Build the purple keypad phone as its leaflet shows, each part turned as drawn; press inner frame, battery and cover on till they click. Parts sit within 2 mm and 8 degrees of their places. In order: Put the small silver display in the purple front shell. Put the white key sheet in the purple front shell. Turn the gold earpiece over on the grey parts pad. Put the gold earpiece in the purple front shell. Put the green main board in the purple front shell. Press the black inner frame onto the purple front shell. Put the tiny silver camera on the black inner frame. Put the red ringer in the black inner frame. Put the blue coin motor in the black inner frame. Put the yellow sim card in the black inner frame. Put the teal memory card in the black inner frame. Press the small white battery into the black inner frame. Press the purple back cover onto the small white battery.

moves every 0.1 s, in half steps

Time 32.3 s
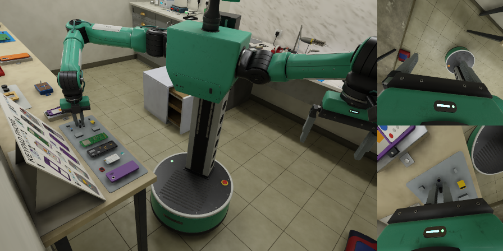C536 R391664466501600500592499538014e373586554 L590585354500600500410500544110e654552418

R502502501
hold
R502498501
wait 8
R502500501500500500496
hold
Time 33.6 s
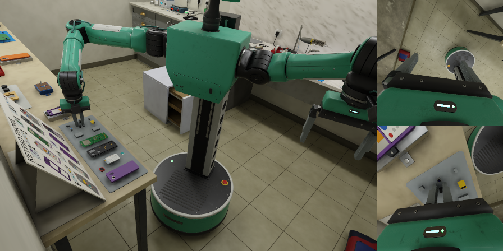C536 R391664466501600500592499538014e373586554 L590585354500600500410500544110e654552418

hold
R500498503
hold
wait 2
R502498501500500500503
R502500501500500500503
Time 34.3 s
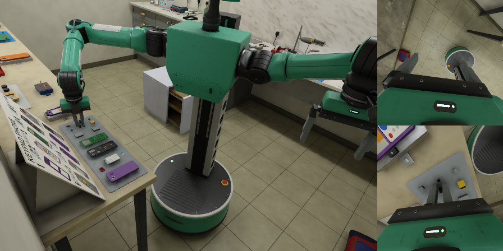C536 R391664466501600500592499538013e373586554 L590585354500600500410500544110e654552418

R500500500500500500495
hold
R500498503
hold
hold
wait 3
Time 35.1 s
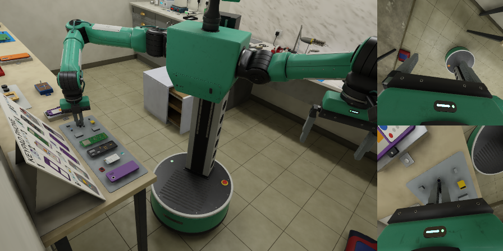C536 R391664466501600500592499538008e373586554 L590585354500600500410500544110e654552418

R502478501
R500460500502498501500
R499464494512492507500
R502482487526486512500
R504494475537480518500
